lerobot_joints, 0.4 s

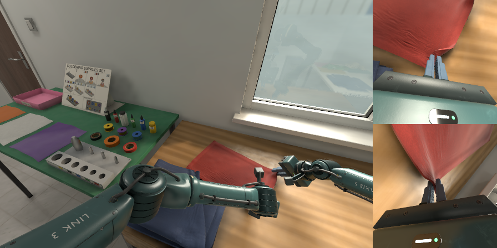R joints 53 59 -80 71 -87 25 -130, 581 -392 790, 59 24 -77, 53 60 60, 7. L joints 67 -23 -109 56 45 -57 -108, 439 -243 795, 46 -25 -85, -47 -88 0, 5. Torso joints 414. Base. Head 0 34. Camera 118 0 1360, 82 0 -57, 0 -100 0
{"right_j1.pos": 53.4, "right_j2.pos": 58.9, "right_j3.pos": -80.0, "right_j4.pos": 71.1, "right_j5.pos": -87.0, "right_j6.pos": 25.0, "right_j7.pos": -130.4, "right_grip.pos": 7, "left_j1.pos": 66.7, "left_j2.pos": -23.5, "left_j3.pos": -108.7, "left_j4.pos": 56.2, "left_j5.pos": 45.1, "left_j6.pos": -57.1, "left_j7.pos": -108.2, "left_grip.pos": 4, "t1.pos": 414.5, "forward.pos": 0.0, "left.pos": 0.0, "turn_left.pos": 0.0, "pan.pos": 0.1, "tilt.pos": 34.5}

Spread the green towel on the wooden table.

{"right_j1.pos": 54.0, "right_j2.pos": 58.2, "right_j3.pos": -80.2, "right_j4.pos": 70.8, "right_j5.pos": -87.9, "right_j6.pos": 25.4, "right_j7.pos": -129.3, "right_grip.pos": 27, "left_j1.pos": 66.5, "left_j2.pos": -23.6, "left_j3.pos": -108.9, "left_j4.pos": 56.0, "left_j5.pos": 45.0, "left_j6.pos": -56.9, "left_j7.pos": -108.3, "left_grip.pos": 33, "t1.pos": 414.5, "forward.pos": 0.0, "left.pos": 0.0, "turn_left.pos": 0.0, "pan.pos": 0.1, "tilt.pos": 34.5}
